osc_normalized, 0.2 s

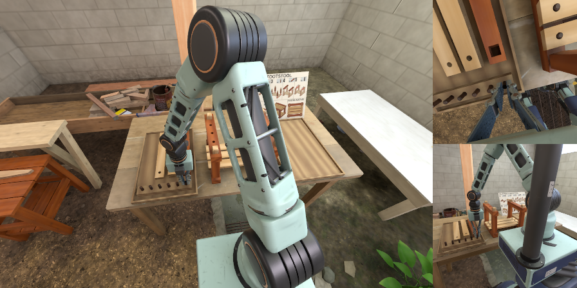R 377 210 789, -1 0 -100, -2 -100 0, 10. Base. Camera -3 124 1458, 65 -10 -75, -15 -99 0

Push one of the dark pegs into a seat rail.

[0.000, 0.001, 0.105, 0.000, 0.000, 0.000, 1.00, 0.000, 0.000, 0.000]
